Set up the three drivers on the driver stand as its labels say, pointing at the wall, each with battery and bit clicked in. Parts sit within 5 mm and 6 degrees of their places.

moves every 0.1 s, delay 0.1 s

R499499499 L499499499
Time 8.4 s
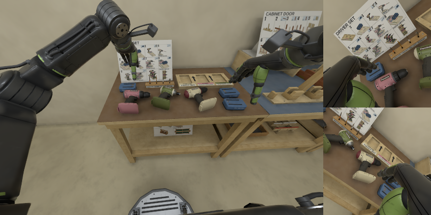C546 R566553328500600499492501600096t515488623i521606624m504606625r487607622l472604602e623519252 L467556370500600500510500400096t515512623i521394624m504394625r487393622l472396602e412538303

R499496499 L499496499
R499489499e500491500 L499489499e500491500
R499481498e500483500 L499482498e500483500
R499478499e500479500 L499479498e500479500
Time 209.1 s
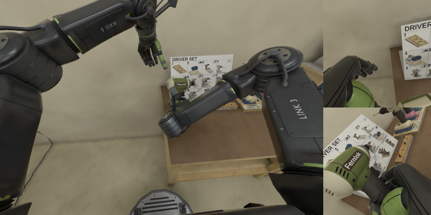C546 R511588354466537586594511532014t515529622i520564624m502552625r488554621l471586610e563530316 L495549371538592494540478411095t515508624i521398626m504399625r488399622l473401605e430520303

R476485514506498500500e482497500
R487484514e492492498
R495487511e500493498
R500491505500499500500
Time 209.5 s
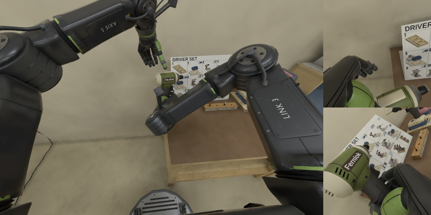C546 R499583360462528588593508537014t514529622i520564624m502552625r488554621l471586610e553528316 L495549371539592494540477411095t515508624i521398626m504399625r488399622l473401605e430520302

hold
Rt501534486i500477491l500501500
hold
hold
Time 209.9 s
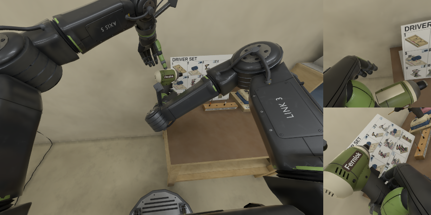C546 R499582362461528588592509538014t514529622i519564624m502552625r488554621l471587610e554527316 L495549371538592494540478411095t515508624i521398626m504399625r488399622l473401605e430520302

R500496498500500499500
L502501497t500495500i500509500m500505500r500505500l500505502
L505506495499499501500
Rl499501500 L509512493499499502500t500495500i500504499m500505500r500505500
L512517493499499503500t500496500i500501499m500505500r500505500
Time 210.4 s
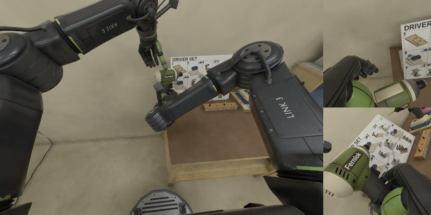C546 R499581362461528588592508538014t514529622i519564624m502552625r488554621l471588610e554527316 L496550370538592494541477412085t515504625i521406626m504402625r488402621l473407608e431521303

L512520493499499502500t500499500i500499500m500501500
Rt502533487i501478492l500501499 L511521494499499501500t500490501i500506501m500503500l499497499
L508518496t500497500i500501500m500502500
L505514497t500491501i500505500m500503500
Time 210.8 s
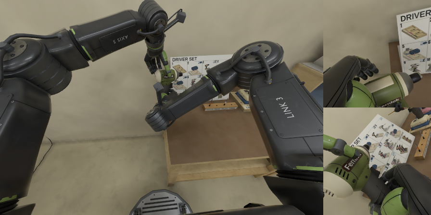C546 R499581362461528588592508538014t514529622i519564624m502552625r488554621l471589609e554527316 L501559368536593493543477413079t515500625i521407626m504406625r488407621l473409609e433523304

Rl499504499 L503509497t500503499i500497499m500501500
Li500498500
Lt500504499
hold
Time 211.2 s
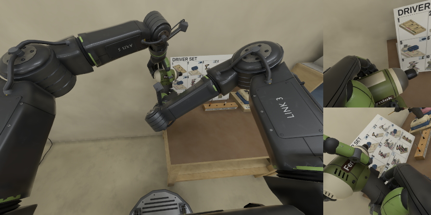C546 R499581362461528588592508538014t514529622i520563624m502552625r488554621l471590609e554527316 L503563367535593493543477413074t515497625i521408625m504408625r488407621l473407608e434525305

hold
L498497498500499499500t500494500i500504500m500505500r500505500l500505501
L497496498501499498500
L497497498501499498500t500494500m500505500r500505500l500505501
Lt500495500i500504500m500505500r500505500l499501499
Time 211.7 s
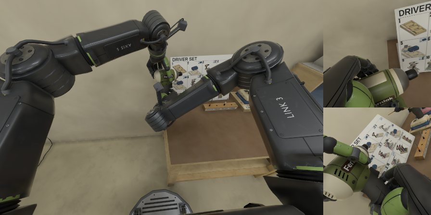C546 R499581362461528588592508538014t514529622i520563624m502552625r488554621l471591609e554527316 L502563367537593493543477413069t515494624i521410626m504411625r488411621l473413610e433525305

Lt500495500i500504500m500505500r500505500l499499499
Lt500495500i500504500m500505500r500505500l499497498
Lt500496500i500504500m500505500r500505500l499497498
Lt500496500i500504500m500505500r500505500l499496498
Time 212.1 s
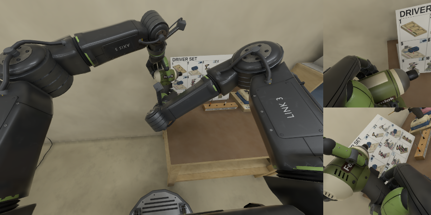C546 R499581362461528588592508538014t514529622i520563624m502552625r488554621l471591609e554527316 L502563367538592494544476413058t515489624i521415626m504417625r488416621l474418611e432525305

Lt500501500i500504500m500505500r500505500l499492498
Lt500501500i500505500m500505500r500505500
Rt504533487r500494497 Li500505500m500505500r500505500
Li500505500m500505500r500505500
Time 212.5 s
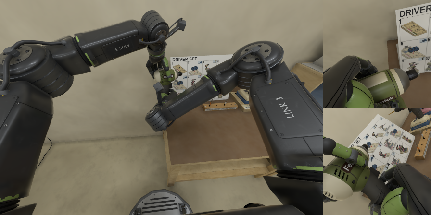C546 R499581362461528588592508538014t514529622i520563624m502552625r488554621l471591609e554527316 L502563367538592494544476413052t515488624i521420626m504423625r488422622l473412610e432525305

Li500506500m500501500r500505500
Li500506500m500499500r500505500
R500498499500500499500 Lt500490499i500504499m500503499
Lt502472495i500512497m500508498l500501500
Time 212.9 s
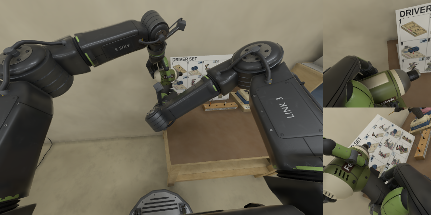C546 R499581362461528588592508538014t514529622i520563624m502552625r487554621l471591609e554527316 L502563367538592494544476413050t515490624i521425626m504425626r488428622l473410609e432525305

Lt504456487i499521494m500513496r500505499l500502501
Lt504453485i499524493m500513496r500507498
R500499498t502525492i500484495m503488494r501496498 Lt504454484i499527492m501515495l500503501
Rt501509498i500494498m501496498r500499500 Lr501508498l500501500
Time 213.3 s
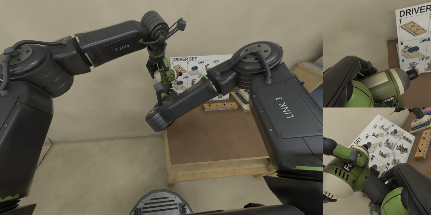C546 R499582362461528588592508538014t514529622i520563624m502552625r487554621l471591609e554527316 L502563367538592494543476413045t515485624i520425625m503426625r487428622l473412609e432526305

Rt500499500i500501500m499501500r500501500 Lt504454484r501507498
Rt499497500i500503500m498503500r500503500l499503499
Rt499496500i500504500m499504499r500505500l500504498 Ll500501500
Rt500482501i500518501m498530500r499528500l500509496
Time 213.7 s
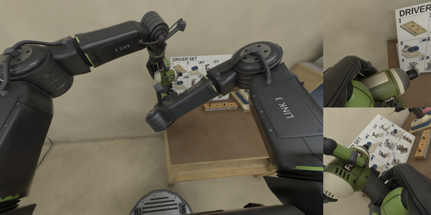C546 R499582362461528588592508538019t514526623i520566624m502554626r487555621l470592608e554527316 L502563367538592494543476413045t515486624i520425625m504427625r488429622l473413609e432526305

Rt501469501i500533499m498544497r498540499l501507497
R500499498t501476501i501535498m501538497r500531500
Rt501489500i501518499m504516499r501513500l501506497
Ri501499500m504501501r502503500
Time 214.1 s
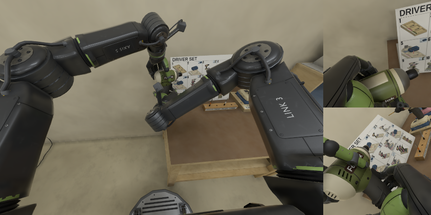C546 R499581362462528588592508538080t514500624i520596625m500593624r485591621l471600605e554527316 L502564367537593494544477413045t515486624i520425625m504427625r488429621l473414610e432526305

Ri500491502m502496502
Rt500501500l501500500
Rl500497501
Rl500495503
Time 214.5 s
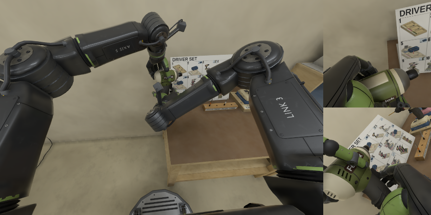C546 R499581362462528588592508538080t515500624i521595625m504594625r487594622l472603603e554527316 L502563367537593494544477413045t515486624i520425625m504427625r488429622l473414610e432526305

Rl500494503
hold
Rl501496502
Rl500498501
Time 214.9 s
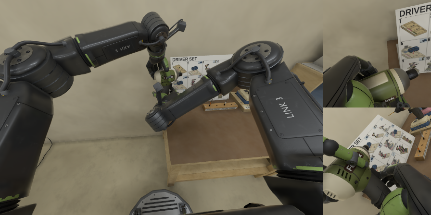C546 R499582362462528588592508538079t515500624i521594626m504593625r487594622l472597606e554527316 L502563367537593494544477413045t515486624i520425625m504427625r488429622l473414610e432526305

hold
hold
R500498498
R502497492
R505494485
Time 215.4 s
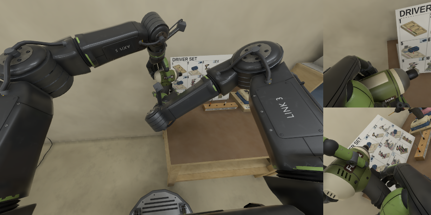C546 R499582362462528588592508538079t515500624i521594626m504593625r487594622l472595607e554527316 L502563367537593494544477413045t515486624i520425625m504427625r488429622l473414610e432526305

R509492477
R511490472
R510491475
R507494482
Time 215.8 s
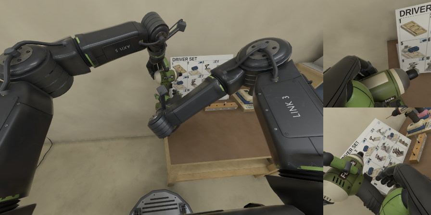C546 R503579353462528588592508538079t515500624i521594626m504593625r487594622l472595607e556525315 L502563367537593494544477413045t515486624i520425625m504427625r488429622l473414610e432526305

R503497490 Lt503454484i500526493m500515496l500501500
R500498496
hold
hold
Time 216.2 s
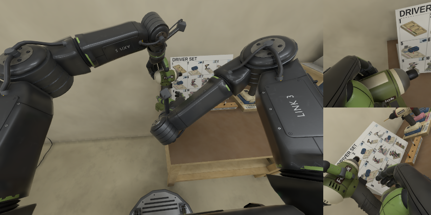C546 R505577349462528588592508538079t515500624i521594626m504593625r487594622l472595607e557524315 L502563368537593494544477413045t515486624i521425625m503427625r488428622l473415610e432526305

hold
hold
R500500498
R500501498
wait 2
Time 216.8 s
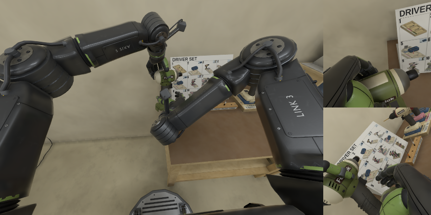C546 R505578349462528588592508538079t515500624i521594626m504593625r487594622l472595607e557525315 L502563367537593494544477413045t515486624i521425625m503427626r488428622l473415610e432526305

hold
Rt500499500i499501500m500497500r500499500
Rt500496501i498505500m500482494r500489500l501496502
Rt500491500i496509499m501459476r501462486l503473502
Rt500490499i495510498m502457459r502449462l507448485
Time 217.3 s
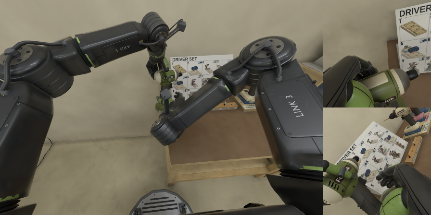C546 R505578349462528588592508538077t515497625i520597626m504582622r487587621l472592608e557525315 L502563367537593494544477413045t515486624i521425625m503427626r488428622l473415610e432526305

Rt500492498m502471457r502460449l506451461
Rr502483463l503472454
Rr501497484l500495469
Rm500499497l500501486
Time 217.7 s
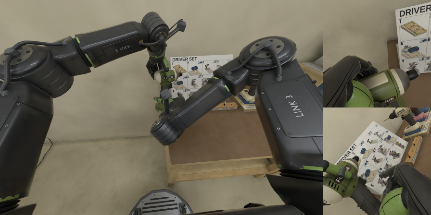C546 R505578349462528588592508538072t515488623i515606624m506544576r490540571l478537568e557525315 L502563367537593494544477413045t515486624i521425625m503427626r488428622l473415610e432526305

Rr500501495l501501495
Rm500500499
Rr500500498
R501499497t501516502i500485502r500500499
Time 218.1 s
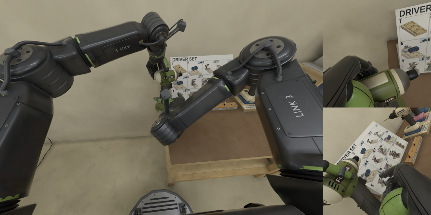C546 R505578349462528588592508538072t515488623i515606624m506543574r490540567l479539560e557525315 L502563367537593494544477413045t515486624i521425625m503427626r488428622l473415610e432526305

R505499493498498498500t501517502i500483502e503491497
R513499492495496495500t500515501i500485501e508479491
R524499495493494492500t500510500i500490500e523474487 L498495498
R533501500490493489500t500511500i500490500e540479484 L494495497
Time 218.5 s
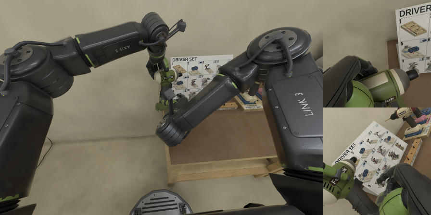C546 R509579347460534585591505541047t515505625i515588626m506544574r490540566l479539560e559520313 L502564367537593494544477413045t515486624i521425625m503427626r488428622l473415610e432526305

R539503507489492488500t500513500i500489500e555488480 L489493497
R541504513489491488500t500511500i500489500e561492475 L482492497
R542504515489491488500t500509500i500488500e565502471 L476491496
R541504515489491487500t500509500i500487500e565516470 L472490496
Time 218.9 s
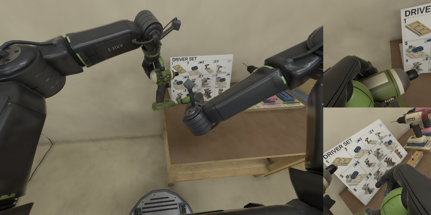C546 R525581351458554572585497552027t515518625i515575626m506544574r490540566l479539560e580514305 L497562367537593494544477413045t515486624i521425625m503427626r488428622l473415610e428525304

R541504514489491487500t500509500i500493500e562526467 L471488495
R542504515489491487500t500500499i500497499e554529466 L473488493500501499500
R542504515489491487500t500510498i501488497m500500499r500500499l500500499e545529467 L477492488502502499500
R542505515489491487500t500504500i500498500m500500501e534528471 L483495482505503499500
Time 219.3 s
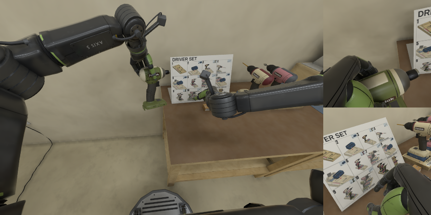C546 R544585357461573556577492564015t515525624i515566625m506544574r490540566l479539560e606523290 L485559365538592495543478412045t514486624i521425625m503427626r488428622l473415610e417525301

R541505515489491487500t501509498i501493498m500500499e527527475 L487498477507503499500
R541504515489491487500t500500501i499504501m500500501e518521481 L490499473509504499500
R541504515489492487500e511514487 L492499471510504499500
R540505515489491487500r500500501l500500501e506507492 L492500470510504498500
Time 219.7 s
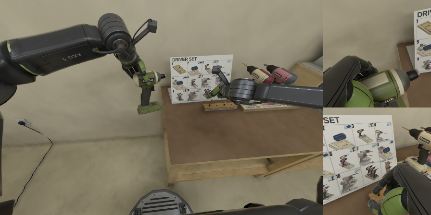C546 R562588364470588537566491575006t516532624i516561624m506544574r490540566l479539559e618534279 L481560356539592505538489408045t514486624i521425625m503427626r488428622l473415610e405526296

R540506515489491487500 L492500470510505498500
R534507516490491487500 L492500471509505499500
R523511518489491487500i500501500 L492500472509504499500
R508515521489491487500 L493499476508503499500
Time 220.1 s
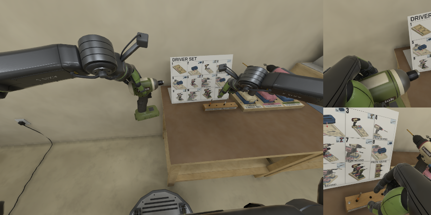C546 R579592370483597519553493584009t515530625i515563625m506544575r490540567l479539560e620535278 L478561344541590516532503405045t514486624i521425625m503427626r488428621l473415610e394528289

R492519523490492488500e475496535 L494499482505503499500
R485519520492493490500e474503535 L496498489503502499500
R486514514494495492500e478504527
R491507508497497495500
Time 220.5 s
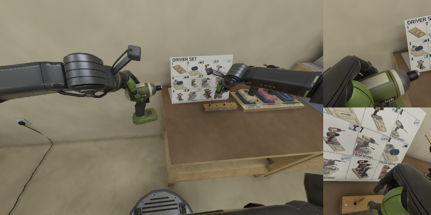C546 R577601379498600503543498590009t515530625i515563625m506544575r490540567l479539560e611534291 L476562338543588522529510405045t514486624i521425625m503427626r488429621l473415610e389530285

R496501502499499498500
R499499498
hold
hold
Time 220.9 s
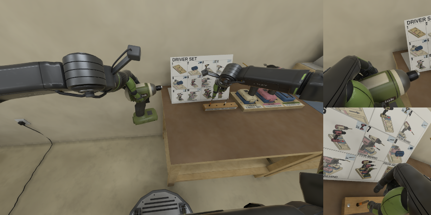C546 R575602380501600501541499591009t515530625i515563625m506544575r490540567l479539560e607534295 L476562338543588522529510405045t514486624i521425625m503427626r488429621l473415610e388530285

R499502498
R500507497
R500512496499500501500
R500514496
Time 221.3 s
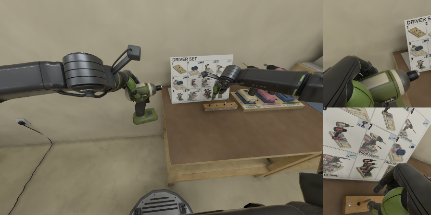C546 R575604380501600500541499591009t515530625i515563625m506544575r490540567l479539560e607535295 L477562338543588522529510405045t514486624i521425625m503427626r488429621l473415610e388530285

R500515498
R500515498
R499514499 Lt505453483m501515495l500501500
R499514499
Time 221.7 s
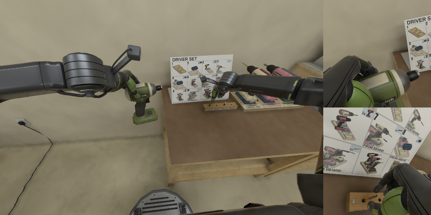C546 R575611379500600500541501591009t515530625i515563625m506544575r490540567l479539560e607538295 L477562338543588522529510405045t514486624i521425625m503427626r488429621l473415610e388530285

R499512499
R499508498
R499503498
hold
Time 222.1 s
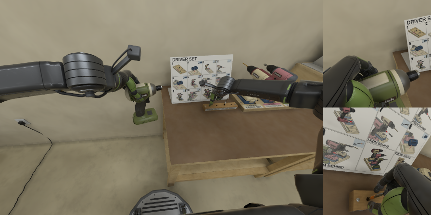C546 R575616379500600500541500591009t515530625i515563625m506544575r490540567l479539560e606540296 L477562338543588522529510405045t514486624i521425625m504427626r488429621l473416610e388530285

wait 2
R500498499t500507499i500496500
hold
Rt500506500
Rt500504500i501496500
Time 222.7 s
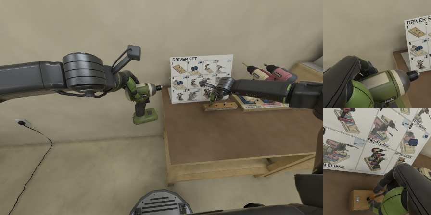C546 R575617379500600500541500591003t515534624i515561625m506544575r490540567l479539560e606540297 L477562338543588522529510405045t514486624i521425625m504427626r488429621l473416610e388530285

Rt500503500i501496500
Rt500504500i501496500
Rt500504500i500496500
Rt500501500i500498500
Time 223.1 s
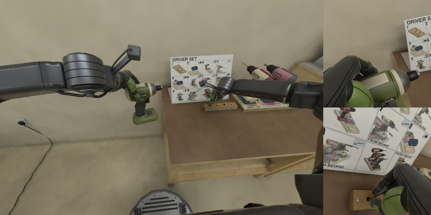C546 R575617379500600500541500591000t515538624i516557625m506544575r490540567l479539560e606540297 L477562338543588522529510405045t514486624i521425625m503427626r488429621l473416610e388530285

Rt500503498i500496498m500500498r500500499l500500499
Rt501505498i501495498m500500497r500500497l501500497
Rt501507498i501494498m500500497
Rm500500497r500500497 Lt506453483l500501500
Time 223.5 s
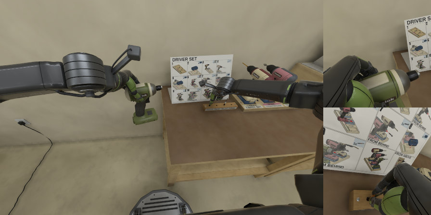C546 R575616379500600500541500591000t515539624i516556625m506544573r490540566l479539559e606540297 L477562338543588522529510405045t514486624i521425625m504427626r488429621l473416610e388530285

Rm500500497r500500497l500500497
Rt500506498m500500497r500500497
Rm500500497
Rt500503499i500497499m500500499l501500500
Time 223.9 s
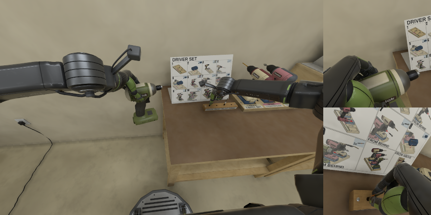C546 R575617379500600500541500591000t515540624i516556625m506544569r490540562l479539555e606540297 L477562338543588522529510405045t515486624i521425625m504427626r488429621l473417610e388530285

Rt501500500i500499500m500500502r500500502l500500502
Rt500498500i500502500m500500502
Rt501496500i500504500l500500501
Rt500496500i500505500
Rt500496500i499503500
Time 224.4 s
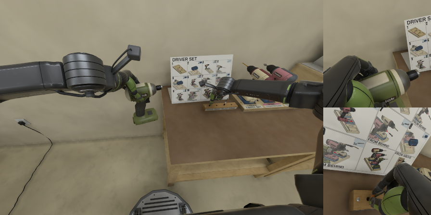C546 R575617379500600500541500591000t516537624i516558625m506544570r490540563l479539557e606540297 L477562338543588522529510405045t515486624i521425625m504427626r488429621l473417610e388530285

Rm500500502r500500501l500500502
Rt500498500r500500502
Rm500500502
Rm500500502r500500502l500500502
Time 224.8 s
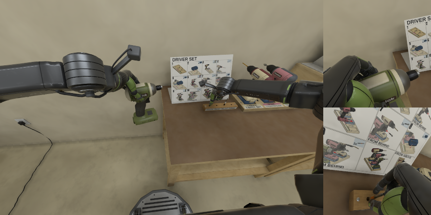C546 R575617379500600500541500591004t515534624i515560625m507544572r490540564l479539558e606540297 L477562338543588522529510405045t515486624i521425625m504427626r488429621l473417610e388530285

hold
R499499499m500500502
hold
hold
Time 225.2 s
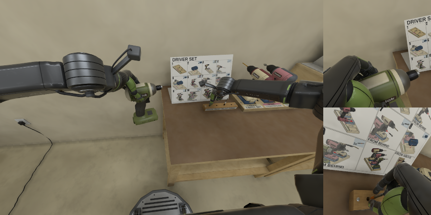C546 R575617380500600500541500591004t515533624i515560625m507544574r490540566l478539560e606541297 L477562338543588522529510405045t515486624i521425625m504427626r488429621l473417610e388530285

hold
Rt500505500i501495500
hold
Ri501495500
